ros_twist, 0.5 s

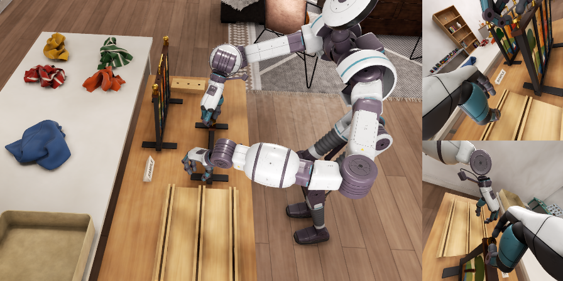R 693 215 377, 0 0 -100, 62 79 -1, 10, tips 24 36 134, 27 75 136, 9 56 79. L 759 383 254, 5 -6 -100, -68 73 -8, 40, tips 21 -28 153, 30 -88 155, 6 -89 155. Base. Camera 884 1495 1453, -11 -73 -67, -99 11 4

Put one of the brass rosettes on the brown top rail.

right_twist: {linear: {x: 0.000, y: 0.000, z: -0.011}, angular: {x: 0.00, y: 0.00, z: 0.00}}
right_gripper: {position: 0.000}
right_thumb: {thumb_x: 0.000, thumb_y: 0.000, thumb_z: 0.000}
right_index: {index_x: 0.000, index_y: 0.000, index_z: 0.000}
right_middle: {middle_x: 0.000, middle_y: 0.000, middle_z: 0.000}
left_twist: {linear: {x: 0.000, y: 0.000, z: 0.000}, angular: {x: 0.00, y: 0.00, z: 0.00}}
left_gripper: {position: 0.039}
left_thumb: {thumb_x: 0.000, thumb_y: 0.000, thumb_z: 0.000}
left_index: {index_x: 0.000, index_y: 0.000, index_z: 0.000}
left_middle: {middle_x: 0.000, middle_y: 0.000, middle_z: 0.000}
cmd_vel: {linear: {x: 0.000, y: 0.000}, angular: {z: 0.000}}
